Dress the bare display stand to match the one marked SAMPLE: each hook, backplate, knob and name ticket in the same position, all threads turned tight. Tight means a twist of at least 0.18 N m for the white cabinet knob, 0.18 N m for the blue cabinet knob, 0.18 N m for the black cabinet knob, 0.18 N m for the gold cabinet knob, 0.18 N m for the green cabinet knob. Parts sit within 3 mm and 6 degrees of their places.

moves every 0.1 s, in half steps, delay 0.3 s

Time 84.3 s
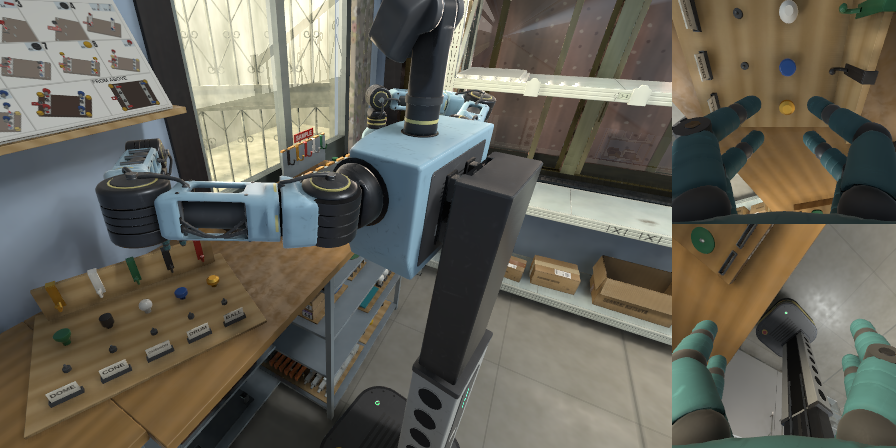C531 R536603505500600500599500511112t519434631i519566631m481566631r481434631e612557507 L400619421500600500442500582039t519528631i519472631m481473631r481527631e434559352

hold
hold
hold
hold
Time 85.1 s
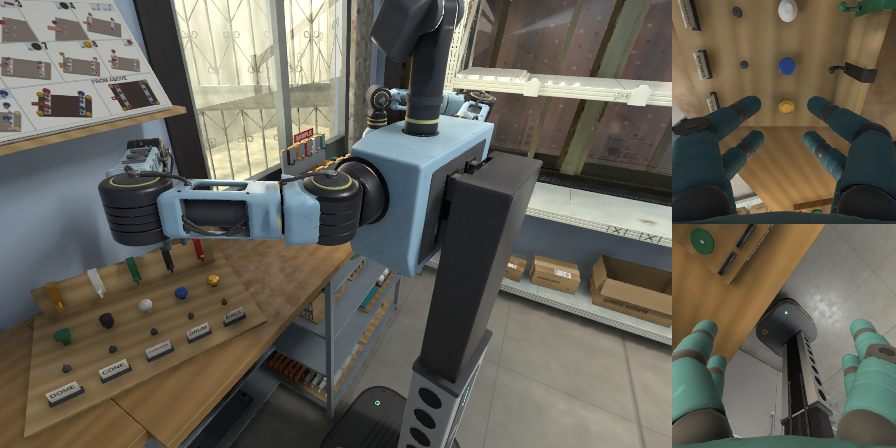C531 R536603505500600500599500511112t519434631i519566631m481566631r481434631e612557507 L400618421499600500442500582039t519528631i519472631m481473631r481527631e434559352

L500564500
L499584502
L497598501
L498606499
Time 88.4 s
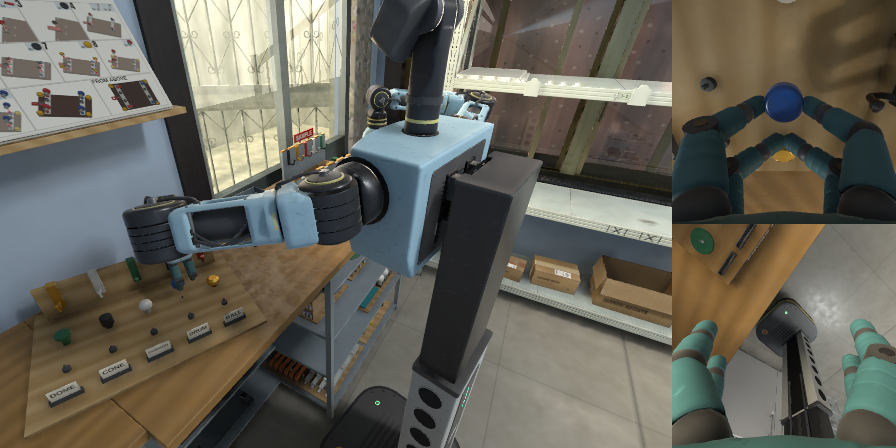C531 R536603505500600500599500511112t519434631i519566631m481566631r481434631e612557507 L399652422499600500440499580027t519521631i519479631m481494626r481506626e434573358

L546480549501398498500r500498499
L546484549500396500500
L546488549500396500500
L544488549500396500500i500517494m500501499r500499499
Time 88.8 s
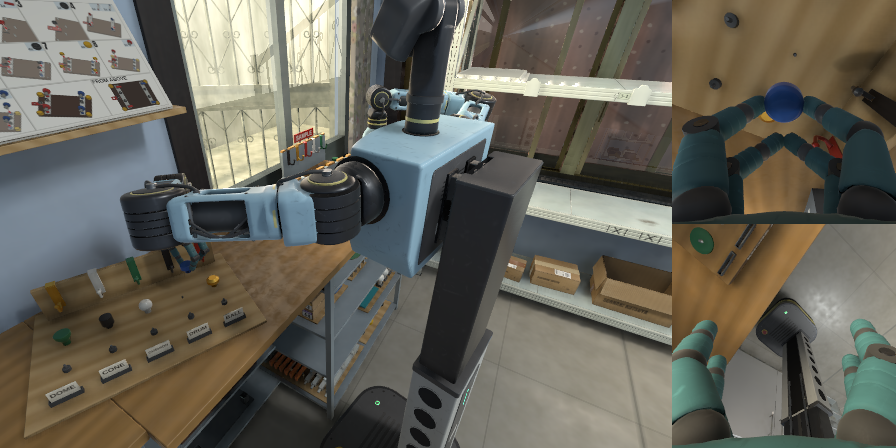C531 R536603505500600500599500511112t519434631i519566631m481566631r481434631e612557507 L405642430500600500409500541027t519521631i519478631m481493626r481507627e434568360

L544488549500394500500t500490497m500501500r500499500
L544486547500394500500
L544486547500398500500
L543488544500404500500
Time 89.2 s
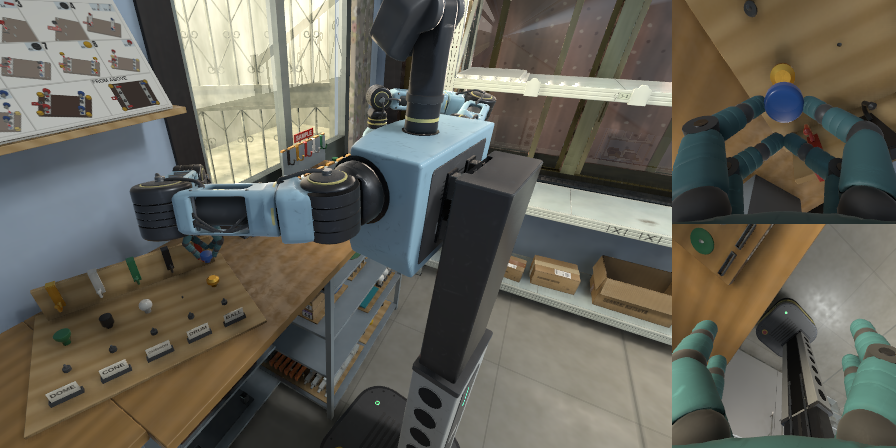C531 R536603505500600500599500511112t519434631i519566631m481566631r481434631e612557507 L413640439500600500403500478027t519521631i519478631m481493626r481507626e434568366

L535490537502418501500e507494537
L526492527502438501500
L516494515503464499500i500516495m500501500
L507496505501484498500
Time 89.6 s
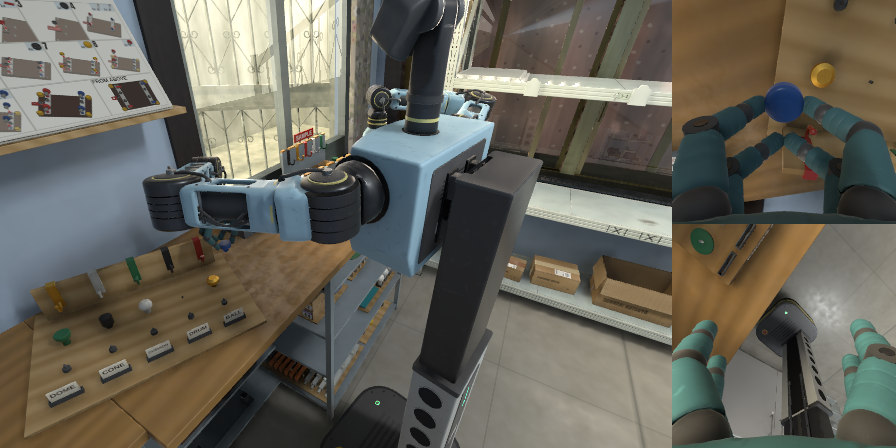C531 R536603505500600500599500511112t519434631i519566631m481566631r481434631e612557507 L421638448500600499434499425027t519521631i519478631m481493627r481507627e435568373

L503498499i500515495r500500499
Lt500491498m500500499
Lr500501500
hold
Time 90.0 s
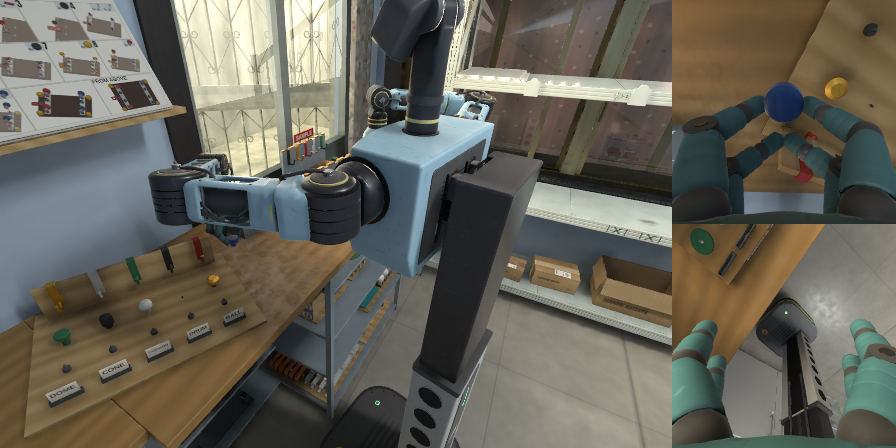C531 R536603505500600500599500511112t519434631i519566631m481566631r481434631e612557507 L423637451500600500453500412027t519521631i519478631m481493627r481507627e436567377

Lt500490497i500516495m500501500r500499500 B500495497
B501486491
B502475485
B503466479
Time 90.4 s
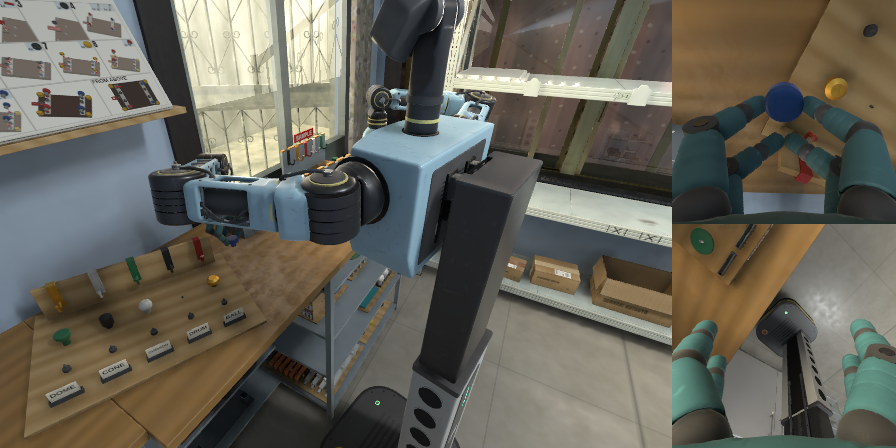C531 R536603505500600500599500511112t519434631i519566631m481566631r481434631e612557507 L423637451500600500452500412027t519522631i519478631m481493626r481508627e436567377

Lt500491497i500515495m500499500r500500501 B503458474
Li500514495 B503451470
Lt500492498i500514496r500501501 B503446467
Lr500501500 B503443465
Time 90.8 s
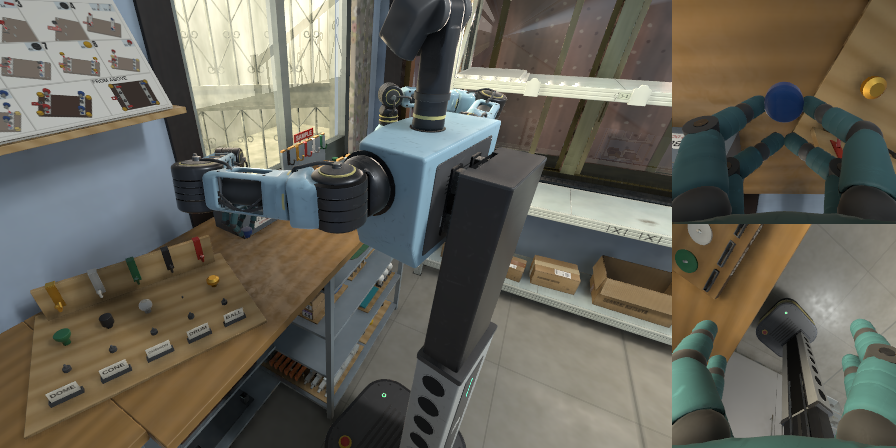C531 R549603515500600500600500506112t519434631i519566631m481566631r481434631e623557512 L433637467501600500448500415027t519521631i519478631m481493627r481508627e441567390

B503441463
B503441463
B504443465
B504446467
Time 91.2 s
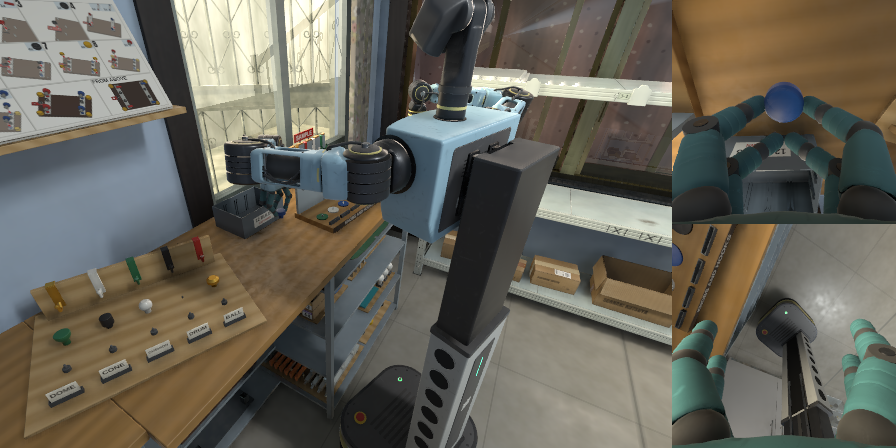C531 R576603534500600500600500496112t519434631i519566631m481566631r481434631e649557523 L457637498500600500440500420027t519522631i519478631m481492627r481509628e456567418

B503451470
B502459474
B502468480
B502477486
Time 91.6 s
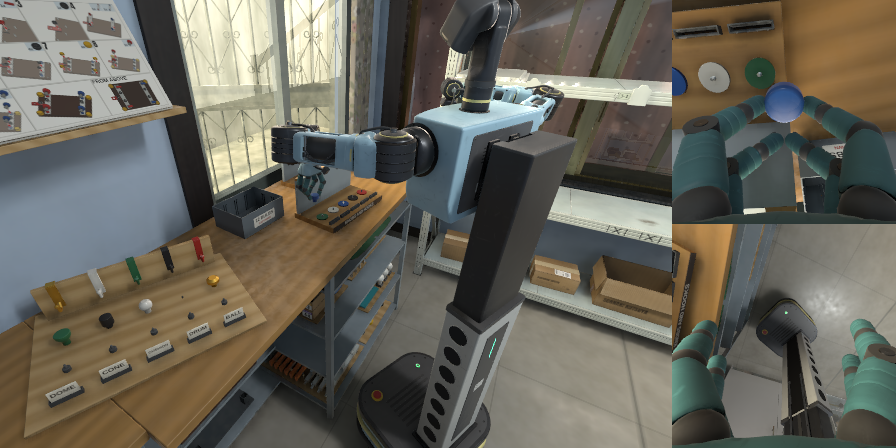C531 R607604551500600499599500485112t519434631i519566631m481566631r481434631e678557532 L484637527500600499431499427027t519522631i519478631m481492627r481509628e475567449

L494500493 B501486492
hold
hold
hold
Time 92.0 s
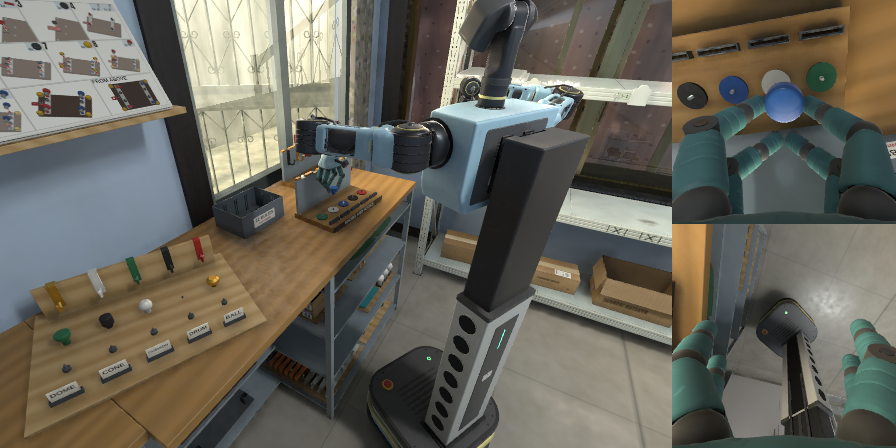C531 R624603557499600500598500480112t519434631i519566631m481566631r481434631e695557536 L500637541500600499428499431027t519522631i519478631m481492627r481509628e487567465

hold
hold
L498506510
L491516518
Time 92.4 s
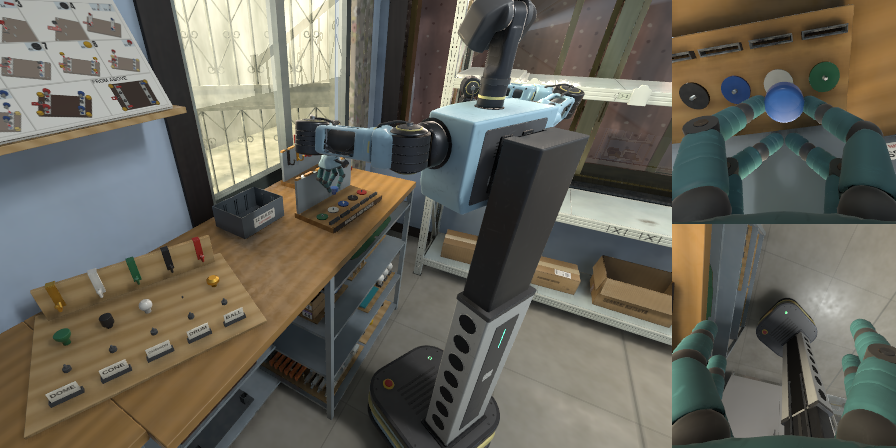C531 R623603557500600500598500480112t519434631i519566631m481566631r481434631e697557536 L499637541500600500427500431027t519522631i519478631m481492627r481509628e489567466

L484532526
L482542530502500501500
L486544525
L492538514
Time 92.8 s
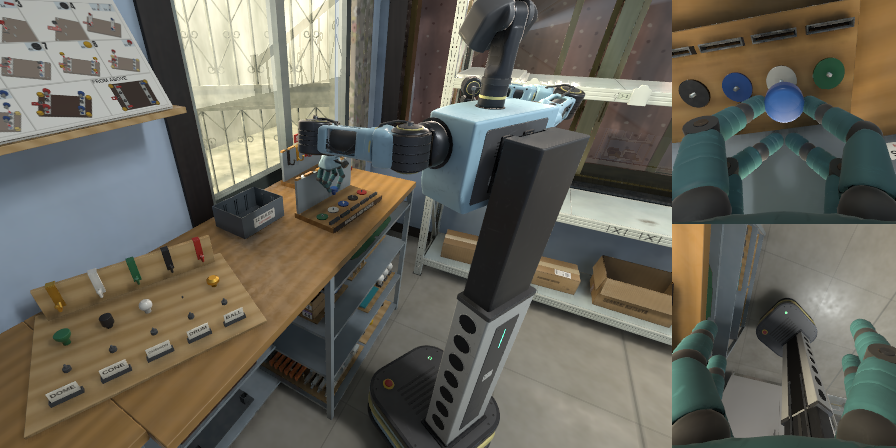C531 R624603557500600500598500480112t519434631i519566631m481566631r481434631e697557536 L499639543500600499427500431027t519522631i519478631m481492627r481509628e490568468

L496524505
hold
hold
hold
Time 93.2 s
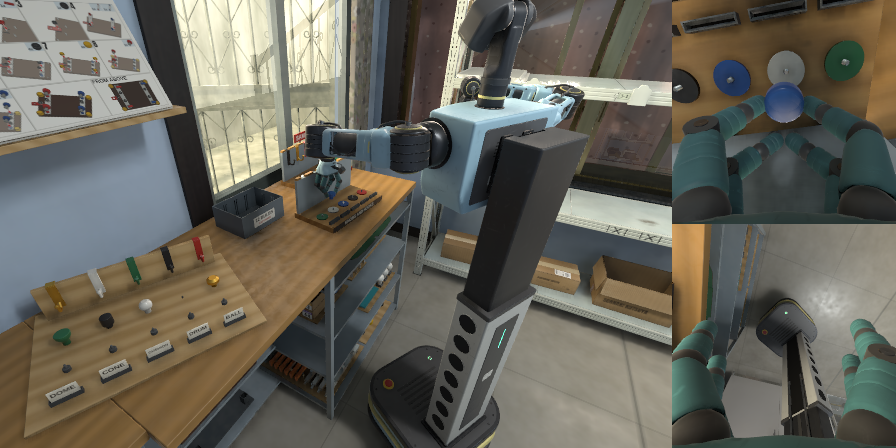C531 R624603558500600500598500480112t519434631i519566631m481566631r481434631e697557536 L496647548500600499427500431027t519522631i519478631m481492627r481509628e494572473

hold
hold
L506510489
L511520483
L512530479
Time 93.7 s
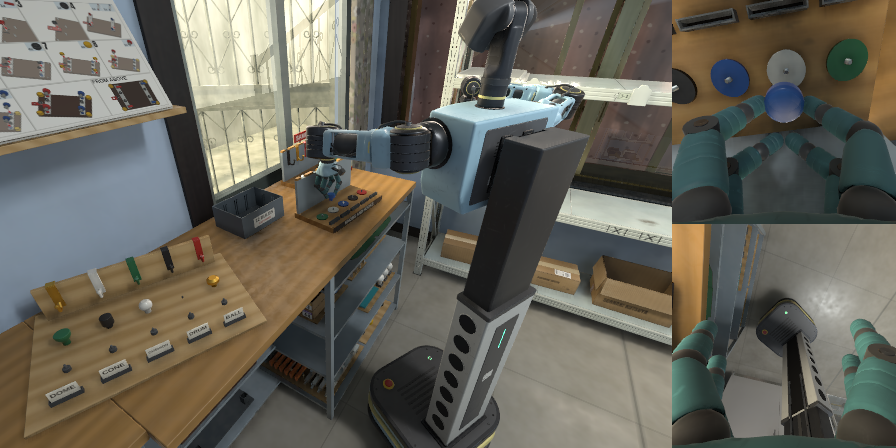C531 R624603557500600500598500480112t519434631i519566631m481566631r481434631e697557536 L496647548500600500427500431027t519522631i519478631m481492627r481509628e495573473

L510530480
L508526486
L503520493
L501516496
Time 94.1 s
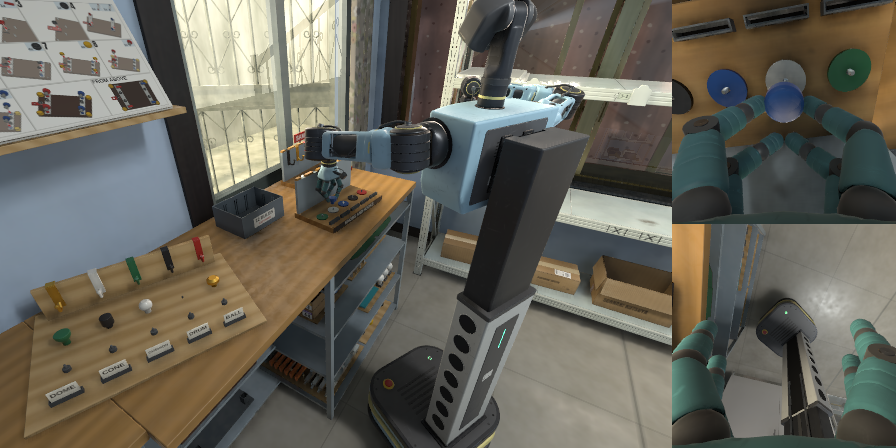C531 R624603557500600500598500480112t519434631i519566631m481566631r481434631e697557536 L498651546500600500428500431027t519522631i519478631m481492627r481509628e494574472

L501514498
L501510498
hold
hold
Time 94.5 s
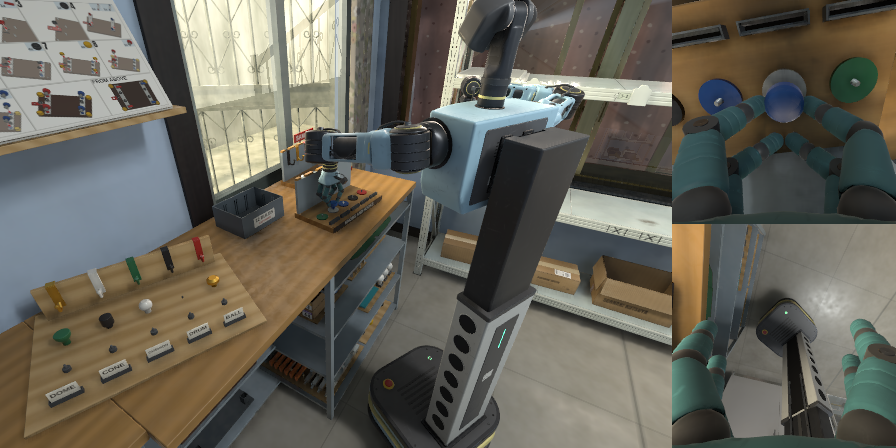C531 R624603557500600500598500480112t519434631i519566631m481566631r481434631e697557536 L498655545500600500428500431027t519522631i519478631m481492627r481509628e494576472

hold
L507502503500550500500
L515502506500598500500
L521502506500632500500
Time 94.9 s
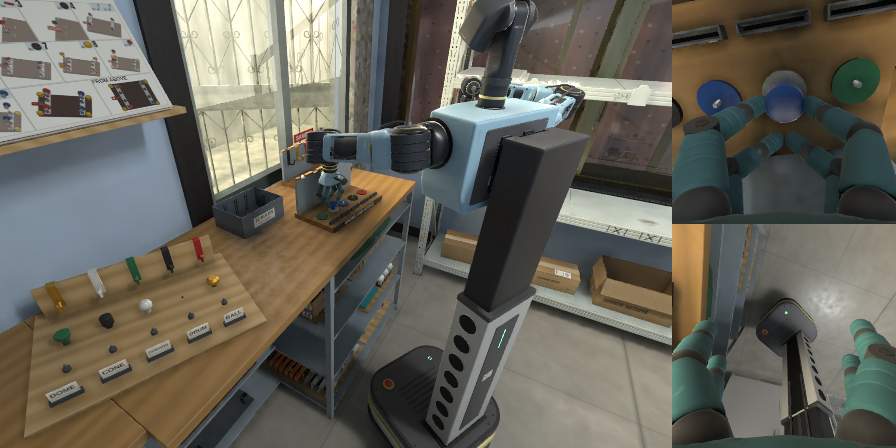C531 R624603557500600500598500480112t519434631i519566631m481566631r481434631e697557536 L498656545500600500427500431027t519522631i519479631m481492627r481509628e494576472

L523502502500642500500
L525502497500644500500
L522502491500644500500
L520504486500644500500
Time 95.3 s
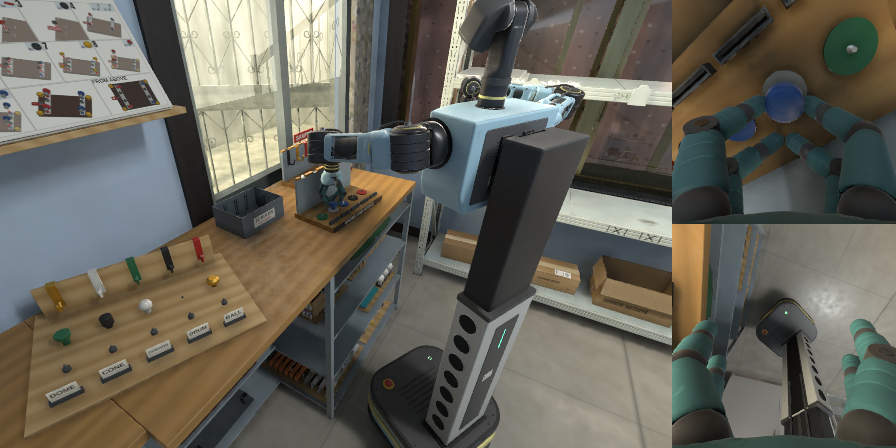C531 R624603557500600500598500480112t519434631i519566631m481566631r481434631e697557536 L501656546500600500402500482027t519522631i519479631m481492627r481509628e495576473

L518502481501644498500
L515502478501644498500
L509502476501642498500
L503504475500642500500
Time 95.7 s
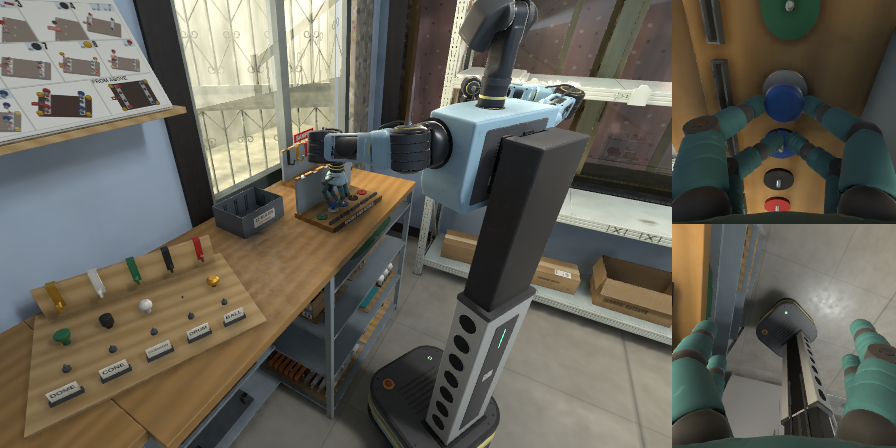C531 R624603557500600500598500480112t519434631i519566631m481566631r481434631e697557536 L505656545499600499424500566027t519522631i519478631m481492627r481509628e495576473

L499504474500644500500e487490489
L495502474500644500500
L488502476501644498500
L484502479499644497500
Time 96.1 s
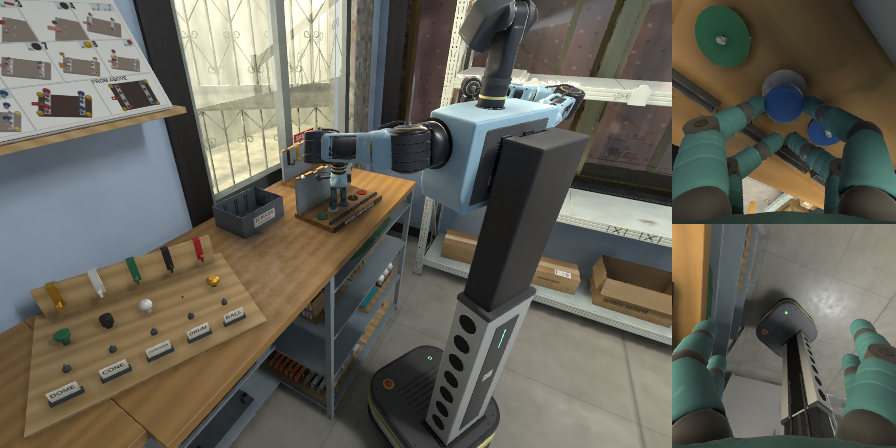C531 R624603557500600500598500480112t519434631i519566631m481566631r481434631e697557536 L507656541499600500503500600027t519522631i519478631m481492627r481509628e493576470

L480502484499644497500
L477502487498644499500
L477504493500644500500
L475504499500644500500
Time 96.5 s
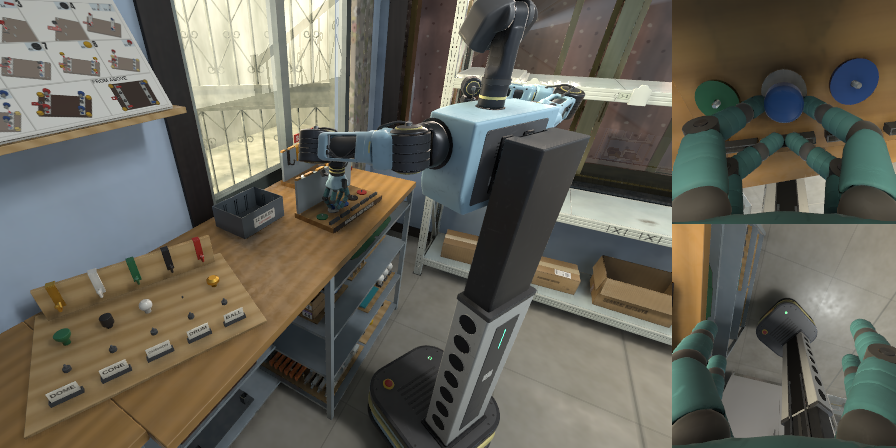C531 R624603557500600500598500480112t519434631i519566631m481566631r481434631e697557536 L505656537500600500580500561027t519521631i519478631m481492627r481509628e490574467

L477504504500642500500
L478502509500642500500
L482502514500644500500
L485504518498644499500
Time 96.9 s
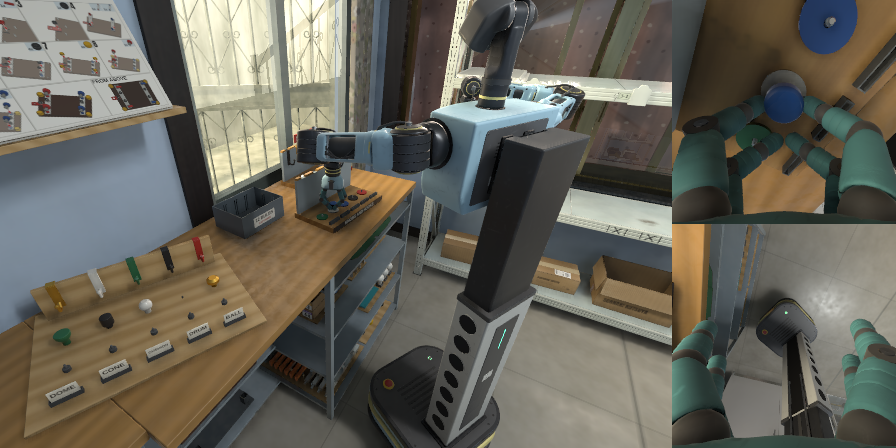C531 R624603557500600500598500480112t519434631i519566631m481566631r481434631e697557536 L501656536500600500597500476027t519522631i519478631m481492627r481509628e489574465

L491504518500636500500
L495502513499594502500
Li500515495r500499499
L500502500499514502500
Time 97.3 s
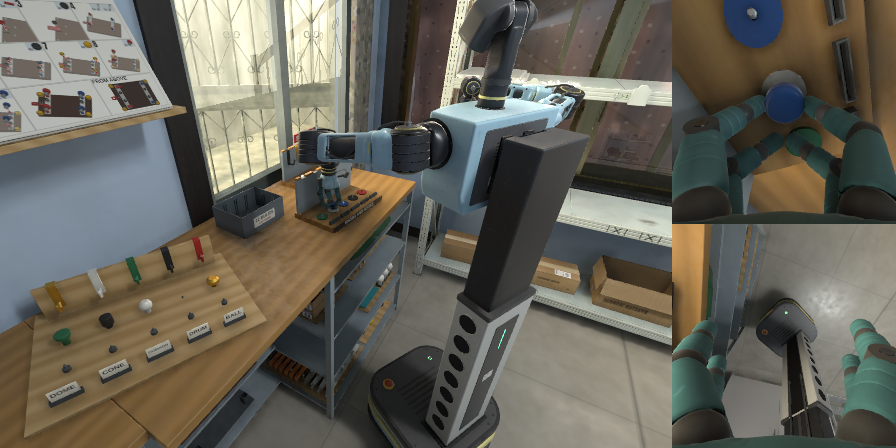C531 R624603557500600500598500480112t519434631i519566631m481566631r481434631e697557536 L497656539500600500543500410027t519522631i519479631m481492627r481509628e490574467

hold
Lt500491498m500501500r500499500
Lt500493498i500512496r500499500
L501504498500498500500t500498499i500504499
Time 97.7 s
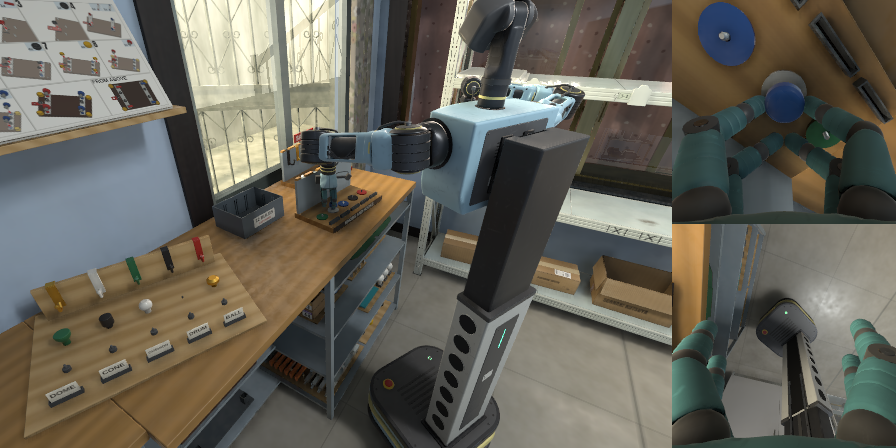C531 R624603557500600500598500480112t519434631i519566631m481566631r481434631e697557536 L497656540500600500514500401027t519522631i519479631m481492627r481508627e491575468

L501504496500496500500t500501500i500499500m500499500r500501500
L503502497500492500500t500503500i500497500m500496500r500504500
L506502496500480500500t500505500i500495500m500494500r500506500
L509500493500442500500t500506500i500494500m500486503r500513503e500494500
L513498488502402501500t500504500i500497500m500486503r500514503e495492496
L515498484502374501500t500499500m500488503r500512503e494492493
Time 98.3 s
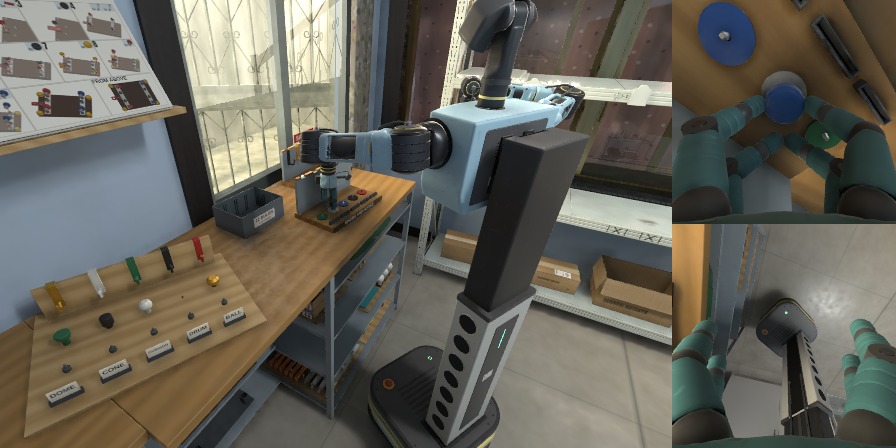C531 R624603557500600500598500480112t519434631i519566631m481566631r481434631e697557536 L497656540500600500516500401031t519524631i519477631m481491627r481509627e491575468

L515500484500364500500t500498500m500492502r500508502
L513500488500362500500
L514500490500362500500r500503501
L515498495500362500500
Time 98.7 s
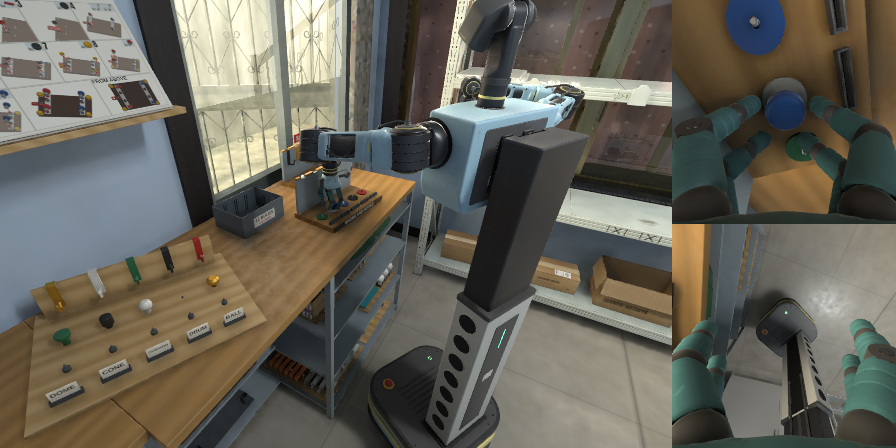C531 R624603557500600500598500480112t519434631i519566631m481566631r481434631e697557536 L499657539500600500562500422040t519529631i519472631m481478630r481522630e490574467

L516498497500362500500m500499500
L516498502500362500500
L516500504500364500500
L512500507502364501500
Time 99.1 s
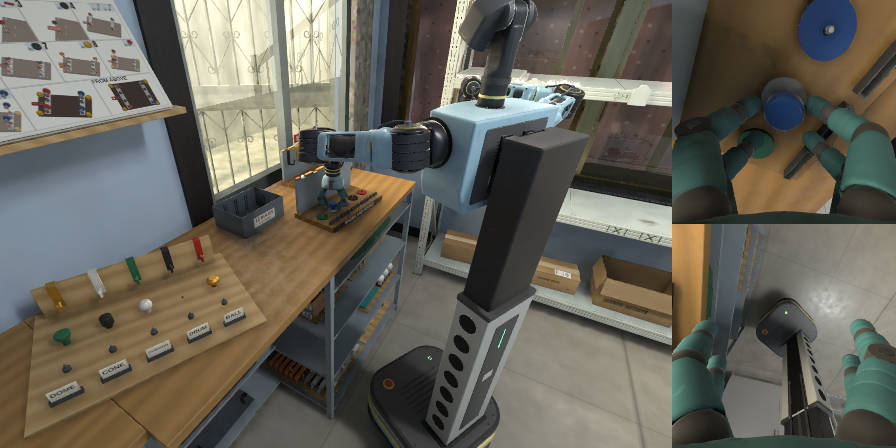C531 R624603557500600500598500480112t519434631i519566631m481566631r481434631e697557536 L502657537500600500600500497038t519527631i519472631m481474631r481526631e490574467

L509500510502362501500e510500514
L508498514500362500500
L505498515500362500500
L501498513500362500500
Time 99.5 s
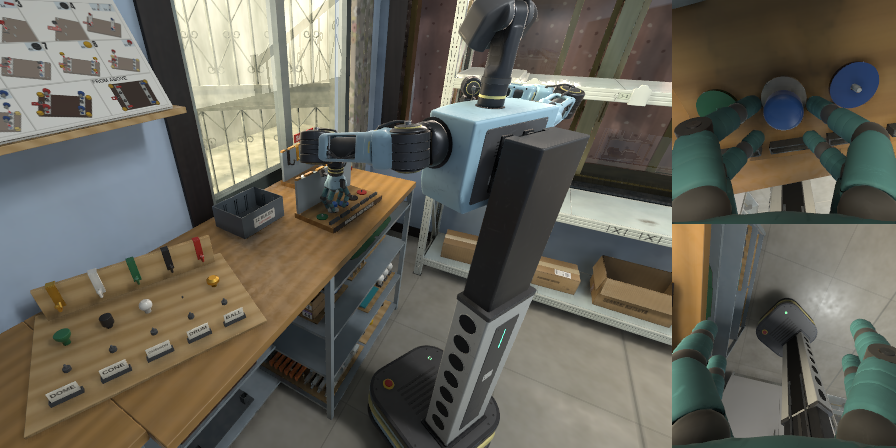C531 R624603557500600500598500480112t519434631i519566631m481566631r481434631e697557536 L504657539500600500568500573038t519527631i519472631m481473631r481527631e491575468

L498498512500362500500
L493498512502362501500
L489498511502362501500
L486500508500362500500
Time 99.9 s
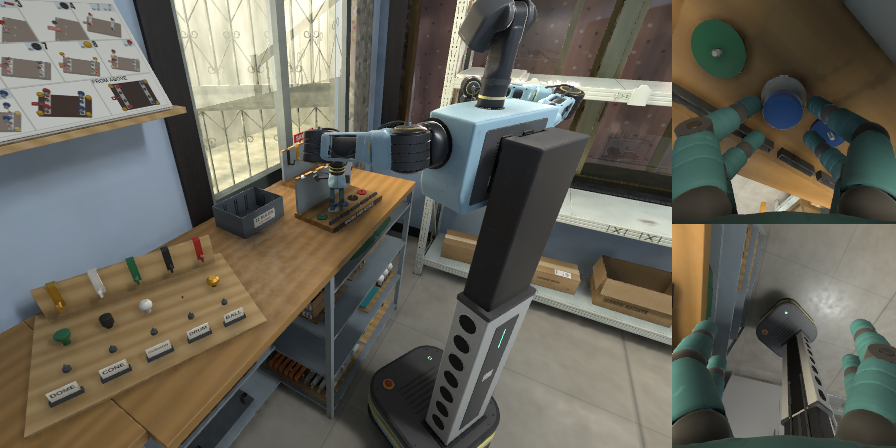C531 R624603558500600500598500480112t519434631i519566631m481566631r481434631e697557536 L505657541500600500488500599038t519527631i519472631m481473631r481527631e493575470

L485500505500364500500
L485500501500364500500
L484498498500362500500
L483498494500362500500e499496502
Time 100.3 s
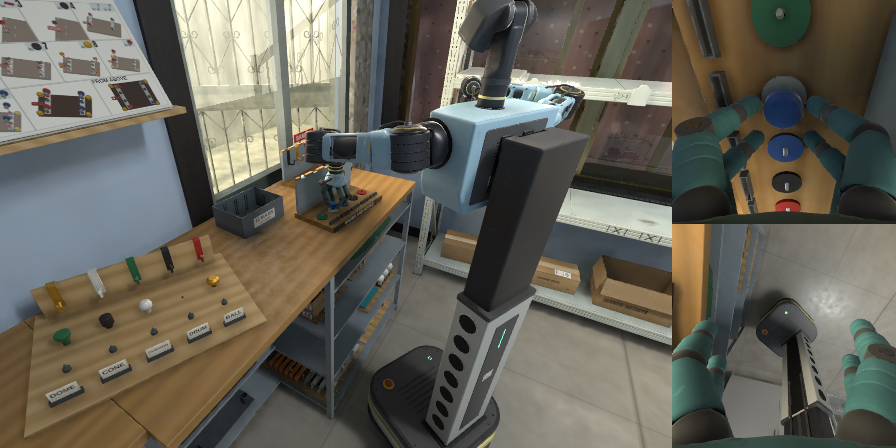C531 R624603557500600500598500480112t519434631i519566631m481566631r481434631e697557536 L504657544500600500417500555038t519527631i519472631m481473631r481527631e494576472

L484498492500362500500
L482498491502362501500
L482500491502370501500
L486500492500410500500
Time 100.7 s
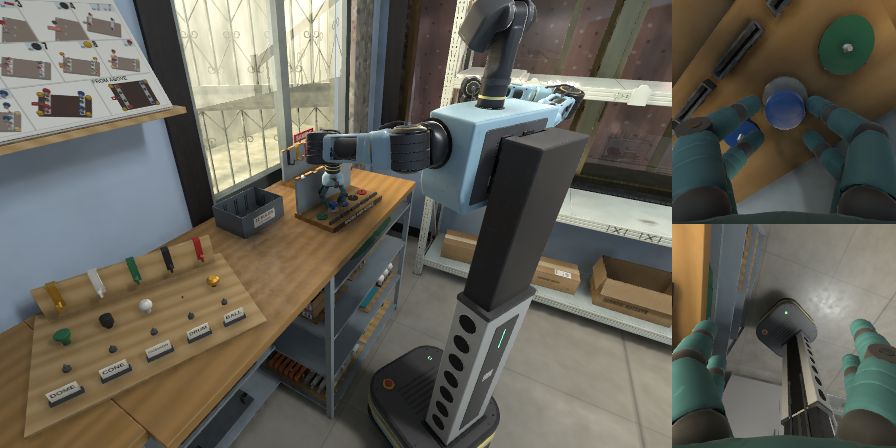C531 R624603557500600500598500480112t519434631i519566631m481566631r481434631e697557536 L501657544500600500404500473038t519527631i519472631m481473631r481527631e494577472

hold
L498498495500488500500
hold
hold
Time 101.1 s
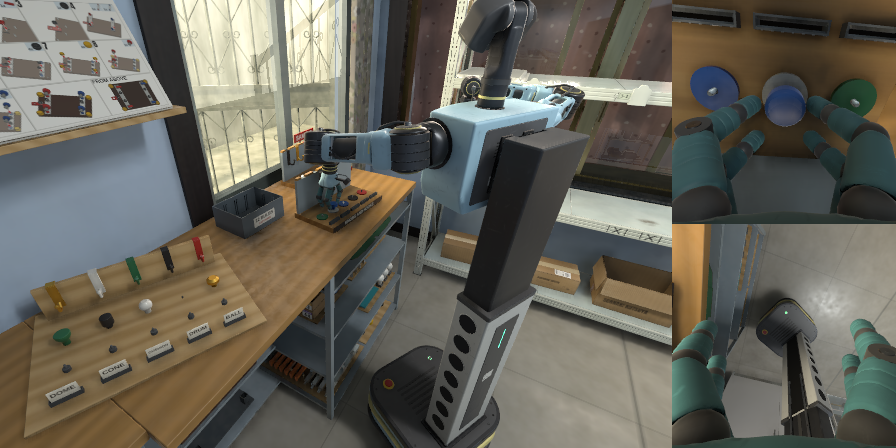C531 R624603557500600500598500480112t519434631i519566631m481566631r481434631e697557536 L498657543500600500450500413038t519527631i519472631m481473631r481527631e493576471

Lt500495500i500505500m500505500r500495500
hold
L501500498t500495500i500505500m500505500r500495500
Lt500501500i500505500m500505500r500495500
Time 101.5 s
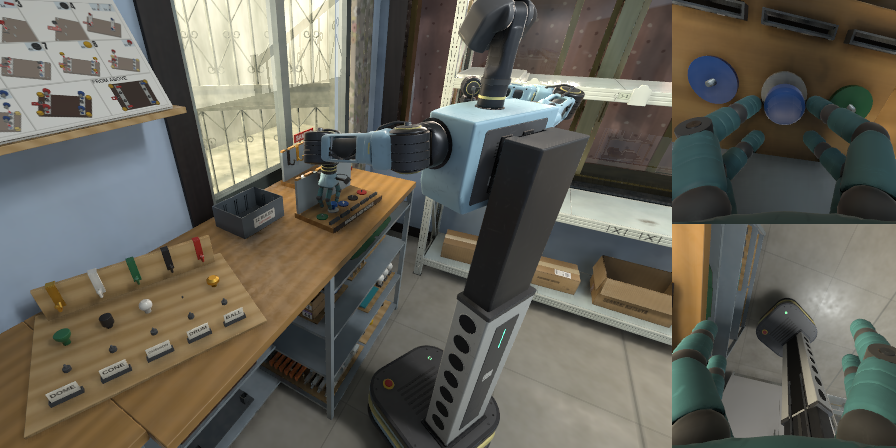C531 R624603557500600500598500480112t519434631i519566631m481566631r481434631e697557536 L498657543500600500455500411038t519527631i519472631m481473631r481527631e493576471

Lt500497499i500505499m500504499r500495499
Lt500489496i500514495m500513495r500486495
Lt500482494i500523491m500521491r500479491
Lt500482494i500525490m500521491r500479491
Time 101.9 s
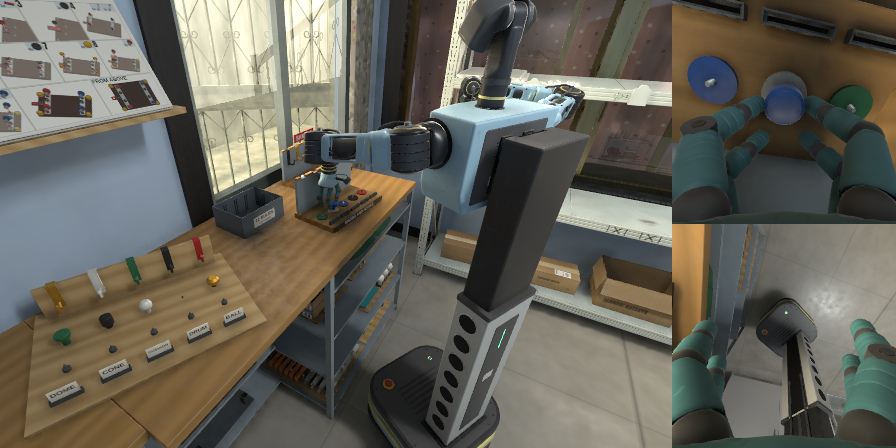C531 R624603557500600500598500480112t519434631i519566631m481566631r481434631e697557536 L498657543500600500455500411031t519524631i519477631m481478631r481521631e493576471

L501498498500508500500t500481494i500525490
L505498504500548500500m500509496r500491496
L509498510500594500500t500482494i500526489
L515500512500626500500t500483494
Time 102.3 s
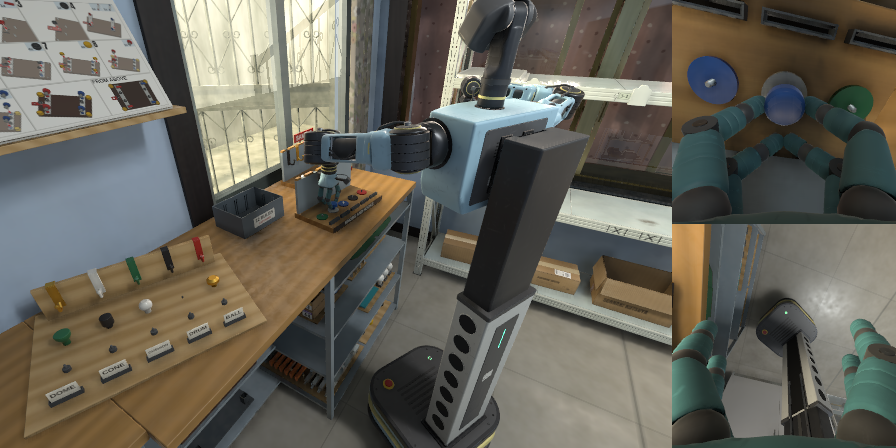C531 R624603557500600500598500480112t519434631i519566631m481566631r481434631e697557536 L498657543500600500455500411027t519522630i519479631m481494625r481506626e493576471

L520500510500638500500i500525490m500508496r500492496
L522500504500640500500t500484495i500524491m500507497r500493497
L523500500500642500500t500485495i500523491m500506497r500494497
L524500494500642500500
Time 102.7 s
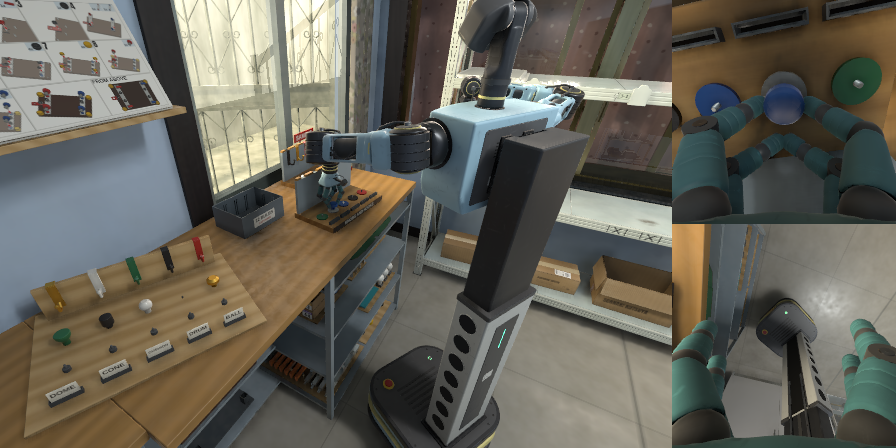C531 R624603557500600500598500480112t519434631i519566631m481566631r481434631e697557536 L499657545500600500419500441027t519521630i519478631m481494626r481505626e495576472

L521500489500640500500i500522492m500505498
L518500486500640500500r500495498
L515500482500640500500
L512500479500640500500t500486496
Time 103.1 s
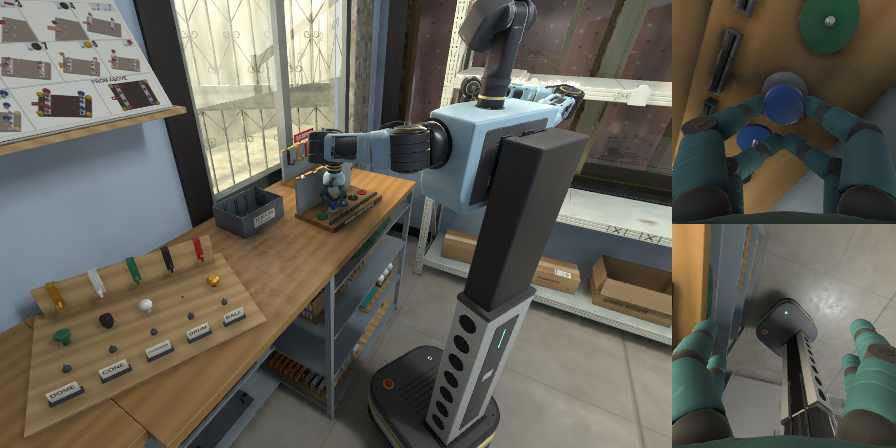C531 R624603557500600500598500480112t519434631i519566631m481566631r481434631e697557536 L503657546500600500403500525027t519521630i519478631m481494626r481506626e496577473

L507500475500640500500i500521492m500505498r500496498
L503500475500640500500t500487496m500504498e487488489
L497500475498640499500i500520493m500503499r500497498
L492500476498642499500t500488496i500519493r500498499
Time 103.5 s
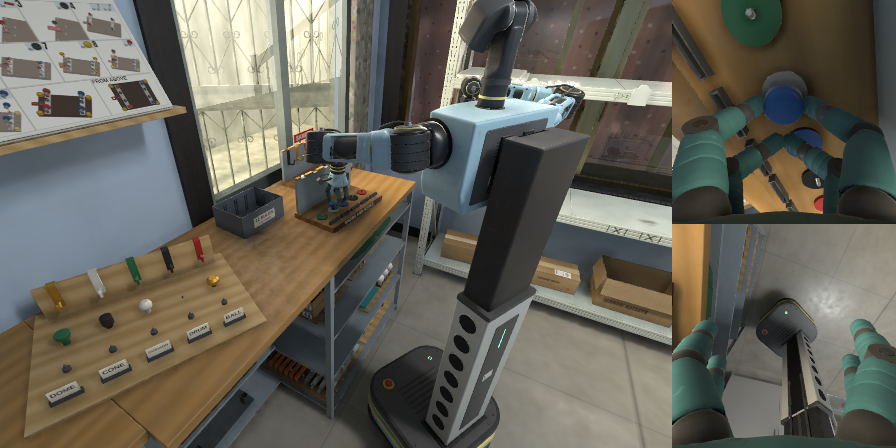C531 R624603557500600500598500480112t519434631i519566631m481566631r481434631e697557536 L506657543499600500457500590027t519521630i519478631m481493626r481506626e494576472

L487500478499642497500m500502499
L484500481501640498500
L480500484500640500500
L478500490500640500500
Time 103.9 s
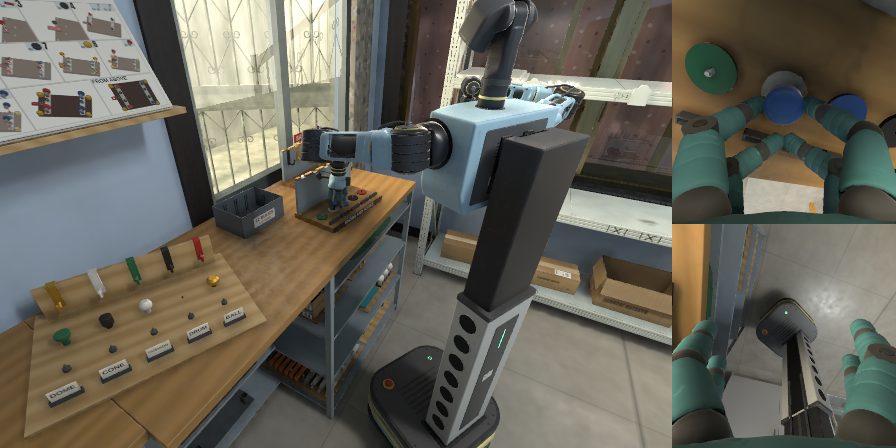C531 R624603557500600500598500480112t519434631i519566631m481566631r481434631e697557536 L506657539499600500542501591027t519521631i519478631m481493626r481506626e491574469

L476500495500640500500
L477500500500640500500
L477500504500640500500
L479500509500642500500t500487496i500520492m500504498r500496498
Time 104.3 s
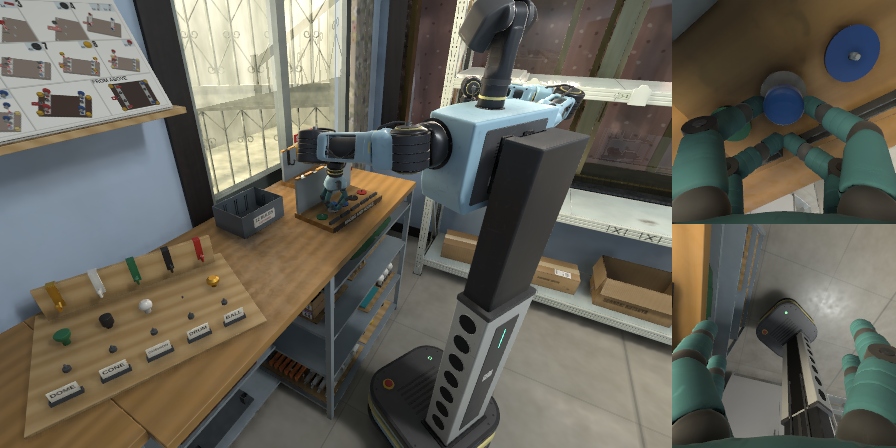C531 R624603557500600500598500480112t519434631i519566631m481566631r481434631e697557536 L503657536500600500597500525028t519521631i519478631m481493626r481506626e489574466

L482500514500642500500
L487500517500642500500
L491500518500632500500
L497500514500592500500t499486496i501521492m500505498r500495498
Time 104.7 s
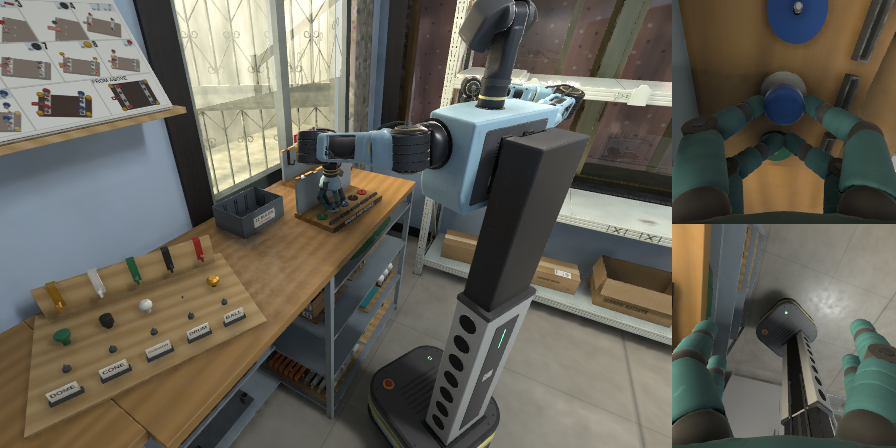C531 R624603557500600500598500480112t519434631i519566631m481566631r481434631e697557536 L499657537500600500581500441027t519522631i519478631m481493626r481506626e489574466

Li501521492
L500500500i501521492
hold
hold
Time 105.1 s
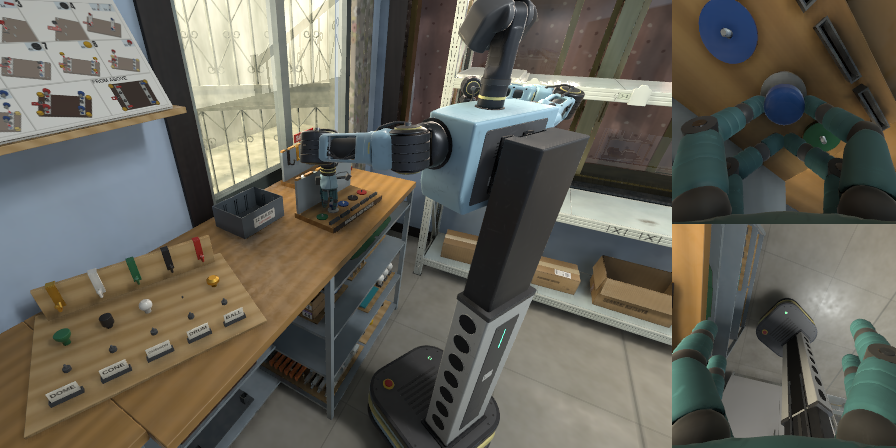C531 R624603557500600500598500480112t519434631i519566631m481566631r481434631e697557536 L497657540501600500515499401027t519522631i519478631m481493626r481506626e491575468

Lt500490497i501515495m500503499r500497499
L501500498502496501500t500497499i500505498m500501499r500499499
L503500497502490501500t500501500i500499500m500499500r500501500
L506500496500480500500t500503500i500497500m500497500r500503500
L508500490500442500500t500505500i500495500m500495500r500505500e499492502
